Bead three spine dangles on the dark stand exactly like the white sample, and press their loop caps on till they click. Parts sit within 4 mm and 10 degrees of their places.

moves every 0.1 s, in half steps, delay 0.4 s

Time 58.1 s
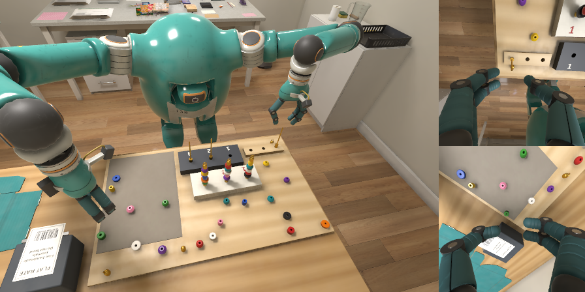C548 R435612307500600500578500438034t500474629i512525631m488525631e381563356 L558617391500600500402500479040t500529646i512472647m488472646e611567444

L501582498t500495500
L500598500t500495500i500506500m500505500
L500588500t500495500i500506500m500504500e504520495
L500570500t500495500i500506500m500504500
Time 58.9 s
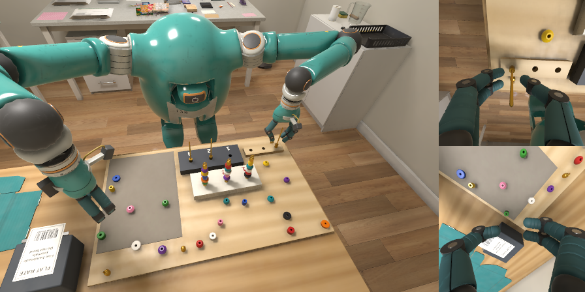C548 R436612307500600500578500438034t500474629i512525631m488525631e381563356 L558639390500600500402500479025t500522645i512480647m488479646e612573442

Lt500495500i500506500
Lt500495500i500506499m500505500
L500500500t500499500i500501499m500505500
Lm500505500
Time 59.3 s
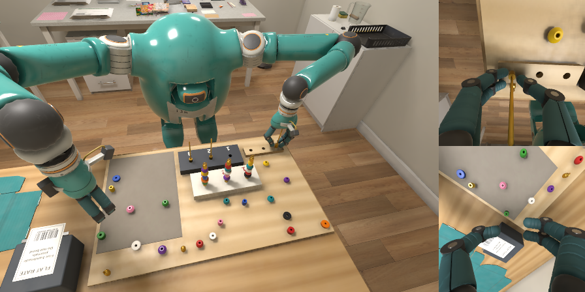C548 R435612307500600500578500438034t500474629i512525631m488525631e381563356 L558645391500600500402500479013t500516645i512487647m488484646e612575442

Lt500501499m500505500
Lm500505500
Lm500505500
Lt500496499i500502499m500501499
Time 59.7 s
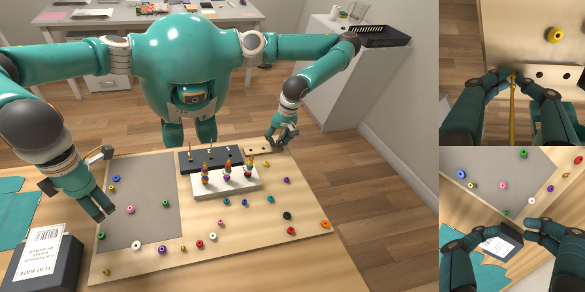C548 R435612307500600500578500438034t500474629i512525631m488525631e381563356 L558645390500600500402500479007t500513646i512489647m488489647e612575442

Li500503499
L500494500
L500484500
L500468500
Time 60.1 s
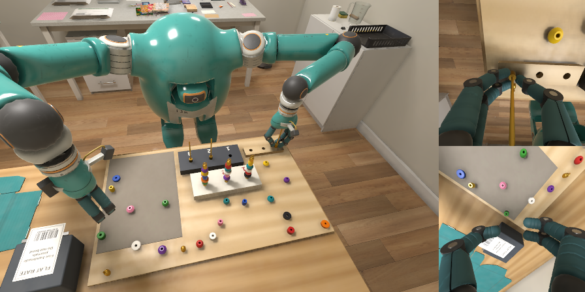C548 R435612307500600500578500438034t500474629i512525631m488525631e381563356 L558645390500600500402500479005t500514645i512489647m488494647e612575442

L498456499i500504499
L493450496500502500500
L479454492500504500500
L445470482500508500500
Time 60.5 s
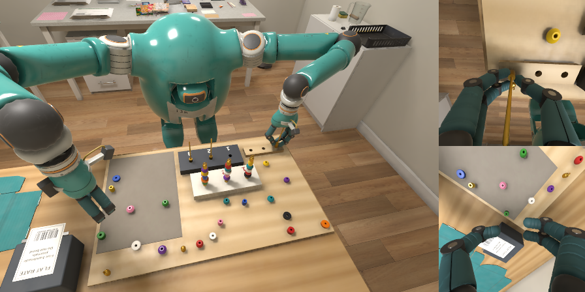C548 R435612307500600500578500438034t500474629i512525631m488525631e381563356 L558642391500600500402500479004t500512645i512489647m488494646e612575442

L415490471500512500500e476536389
L396498463500514500500e459538367
L388500461500516500500e442534362
L388502463500516500500e427526371
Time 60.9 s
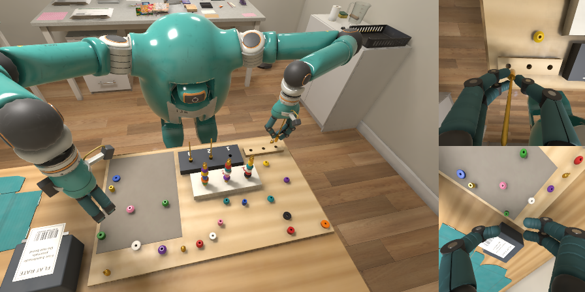C548 R436612307500600500578500438034t500474629i512525631m488525631e381563356 L554632389500600499402500481004t500512645i512489647m488493646e611572441

L392504464500516500500
L409506469500512500500
L435512479500508500500
L465508490t500497499i500504498m500501500
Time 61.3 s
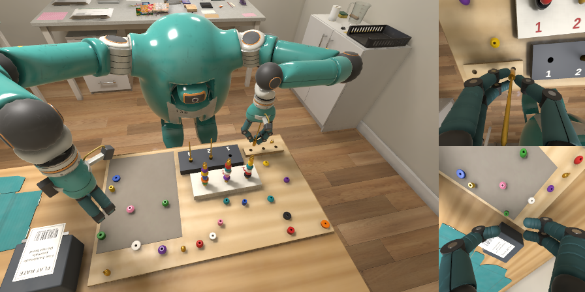C548 R435612306500600500578500438034t500474629i512525631m488525631e381563356 L532632382500600500400500492004t500512645i512489647m488493646e603580414

L488502499499502502500
L500500500
hold
hold
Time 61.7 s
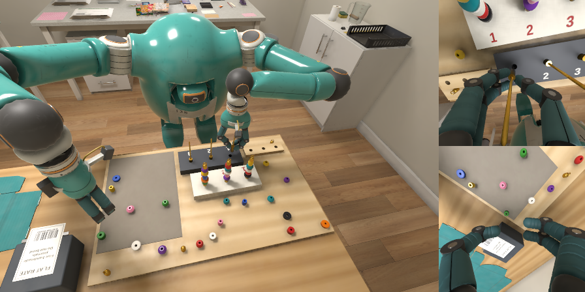C548 R435612306500600500578500438034t500474629i512525631m488525631e381563356 L514633376500600500400500500004t500512645i512489647m488493646e587584394

hold
L502510499t500497499
L504522499
L502522499
L500516500
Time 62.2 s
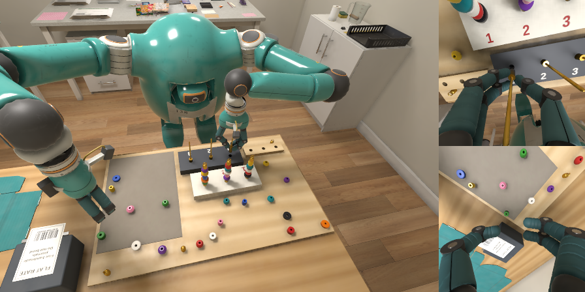C548 R436612307500600500578500438034t500474629i512525631m488525631e381563356 L514634376500600500400500501003t500512645i512489647m488494646e587585393

L500514500
L500516500
L498516499
L498516499
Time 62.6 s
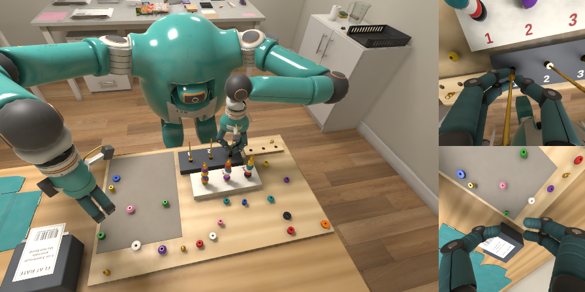C548 R436612307500600500578500438034t500474629i512525631m488525631e381563356 L514637376500600500400500501003t500512645i512489647m488494646e587587393

hold
hold
L500500500
hold
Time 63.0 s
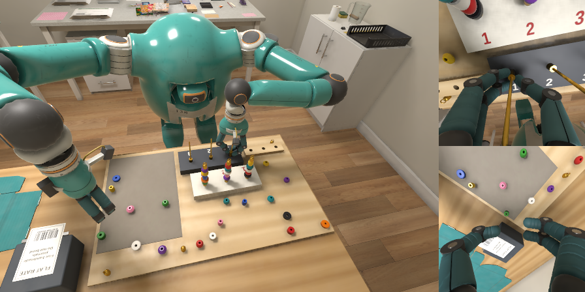C548 R435612307500600500578500438034t500474629i512525631m488525631e381563356 L514640376499600500400499501003t500512645i512489647m488494646e587589393

Lt500498499
Lt500499500i500501500
L500502500t500501500i500499500m500499500
L500498500t500502500i500498500m500497500
L500490500t500504500i500497500m500496500
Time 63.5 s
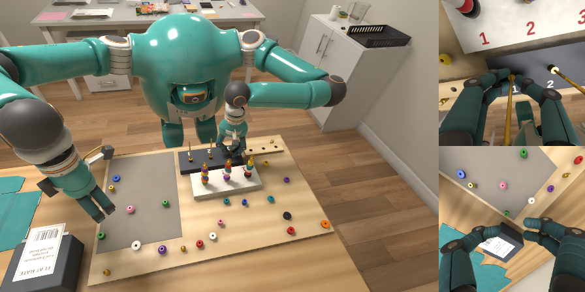C548 R435612307500600500578500438034t500474629i512525631m488525631e381563356 L514642376499600500400499501003t500512645i512489647m488494646e587590393

L500466500t500505500i500496500m500495500
L500440500t500508500i500492500m500488501
L499410498m500489501e495440496
L500390500m500491501e490428497
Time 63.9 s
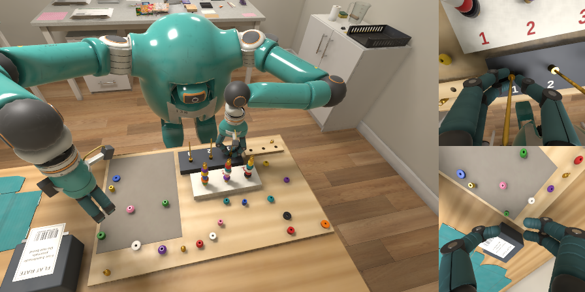C548 R435612307500600500578500438034t500474629i512525631m488525631e381563356 L514642376499600500400499501005t500513645i512488647m488494646e587590393

L500400500e494424505
L500428500m500498500e496438507
L500462500i500499500e494462505
L500488500m500499500
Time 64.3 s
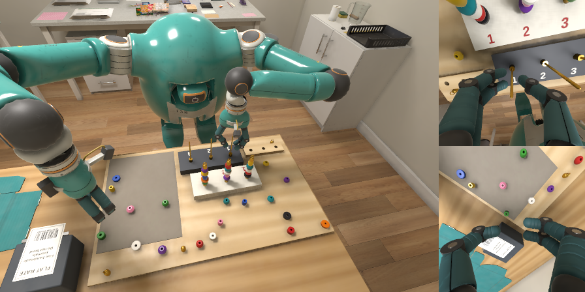C548 R436612307500600500578500438034t500474629i512525631m488525631e381563356 L514629376500600500400500501020t500520645i512482647m488484646e586582393

hold
hold
Lm500499500
Lt500508503i500492502m500492502
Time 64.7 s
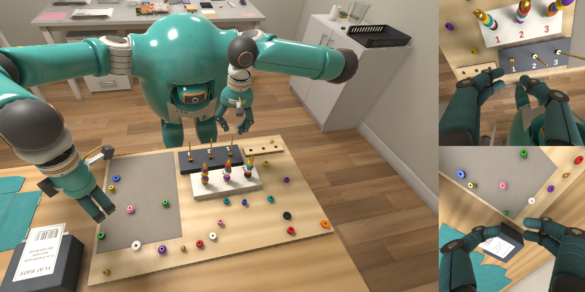C548 R435612307500600500578500438034t500474629i512525631m488525631e381563356 L514613376500600500400500501025t500522645i512479647m488480647e586569394

Lt500521505i500476504m500476504
Lt500541503i500460502m500458502
Lt500545498i500459499m500456499
Li500471497m500471497
Lt500518496i500481496m500483496
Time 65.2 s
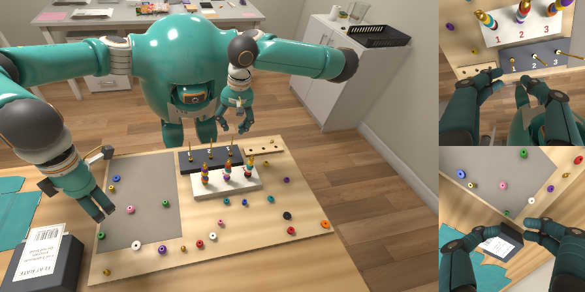C548 R435612307500600500578500438034t500474629i512525631m488525631e381563356 L514613376500600500400500501033t500525647i512476648m488476648e585569394

Lt500507497
Lt500503499
L501500498t500497499i500503499m500503499
L507500490t500488500i500511500m500511500
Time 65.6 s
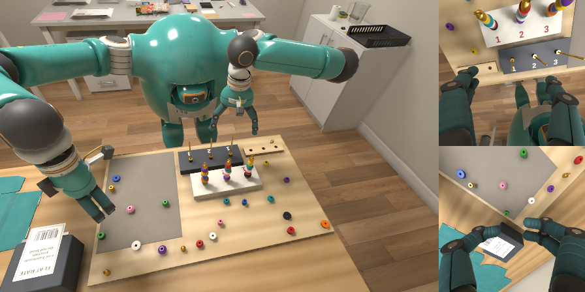C548 R435612307500600500578500438034t500474629i512525631m488525631e381563356 L514613376500600500400500501122t500571647i512433649m488432649e585569394

L516500482i500511500m500511500
L519500476t500489500i500511500m500511500
L520498475t500493499i500511499m500510499
L524498469t500494500i500511500m500511500
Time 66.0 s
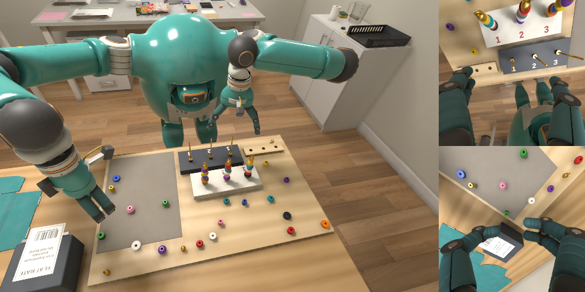C548 R435612307500600500578500438034t500474629i512525631m488525631e381563356 L514613376500600500400500501126t500573646i512429647m488429647e585569394

L529498465t500495500i500511500m500511500
L532498461t500494500i500512498m500512499
L535498458t500493500i500512495m500511495
L536498456t500492500i500512490m500512490
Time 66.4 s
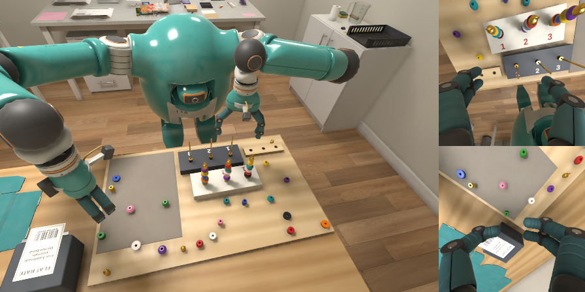C548 R435612307500600500578500438034t500474629i512525631m488525631e381563356 L518613370500600500400500501099t500559646i512444647m488444647e587570395

L533498458t500491500i500513486m500513485e504486507
L533498458t500491496i500511488m500511488e504478509
L536496456t500491493i500510493m500510493e501486504
L536498456t500491490i500508498m500509498
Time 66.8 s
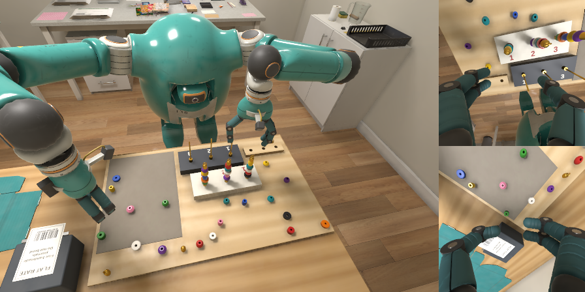C548 R435612307500600500578500438034t500474629i512525631m488525631e381563356 L526612361499600500400499501077t500553646i512458644m488458644e589571397

L534500456t500488487m500506500
L533498458t500489490i500504500m500504500
L533498458t500491494
L533498458t500494498
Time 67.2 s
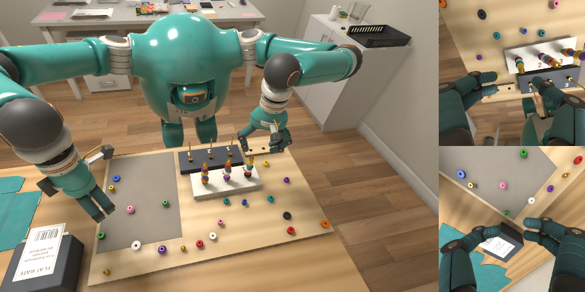C548 R435612307500600500578500438034t500474629i512525631m488525631e381563356 L533612352499600500400499501052t500541641i512472631m488472631e590569398

L533498458t500495500
L536498456501500498500t500496500
L533496458
L533496458
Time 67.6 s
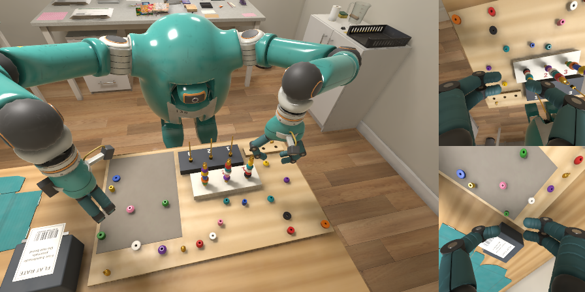C548 R435612307500600500578500438034t500474629i512525631m488525631e381563356 L540612342499600500400499501035t500529630i512477631m488477631e589570397

L533498458
L527502466
L520506473
L517508478
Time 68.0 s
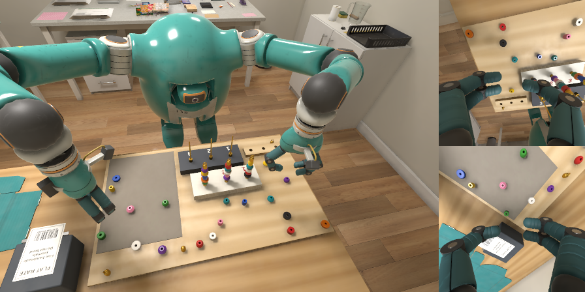C548 R435612307500600500578500438034t500474629i512525631m488525631e381563356 L548611333500600501400500501030t500524630i512477631m488477631e586570395

L516510482
L513520485
L507530490
L504540495
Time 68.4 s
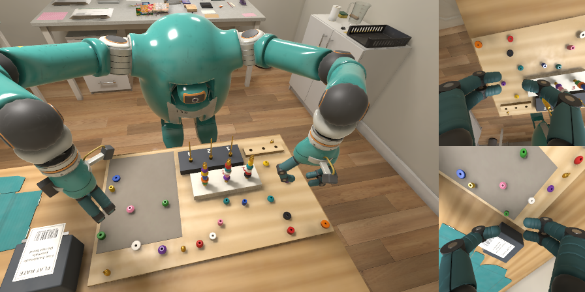C548 R435612307500600500578500438034t500474629i512525631m488525631e381563356 L553612325500600500400500501030t500524630i512477631m488477631e583570392

L501546498
L500550500
L501550498
L502552499
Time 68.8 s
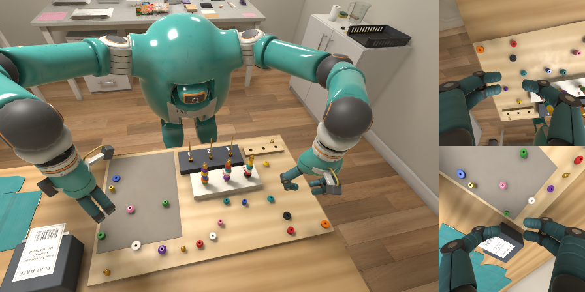C548 R435612307500600500578500438034t500474629i512525631m488525631e381563356 L555617322500600500400500501030t500524630i512477631m488477631e582572391

L500554500
L500552500
L500548500
L500538500
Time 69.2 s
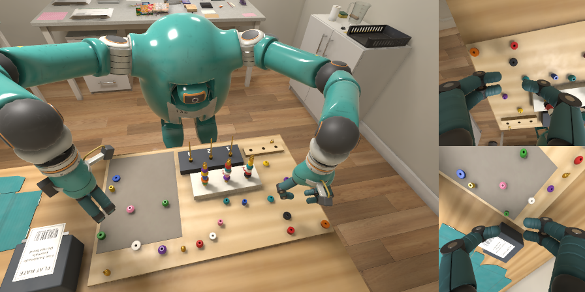C548 R435612307500600500578500438034t500474629i512525631m488525631e381563356 L555628322500600500400500501030t500524630i512477631m488477631e584577391

L499530502
L500526500
L502524501
L502516501
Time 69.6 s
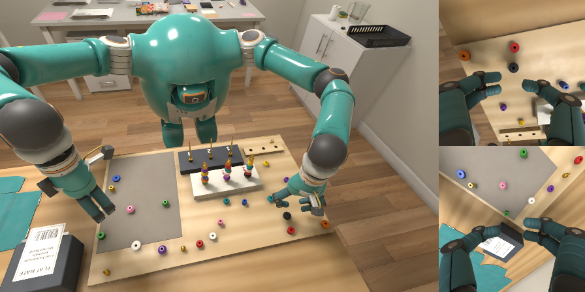C548 R435612307500600500578500438034t500474629i512525631m488525631e381563356 L555639322500600500400500501030t500524630i512477631m488477631e584583391

hold
hold
hold
L497520497
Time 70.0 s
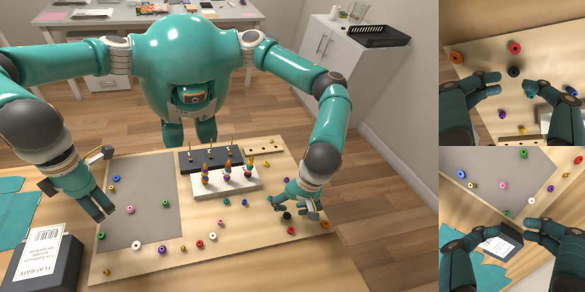C548 R435612307500600500578500438034t500474629i512525631m488525631e381563356 L556644322500600500400500501030t500524630i512477631m488477631e585586391

L495542494
L495544494
L499532498
L500516500
hold
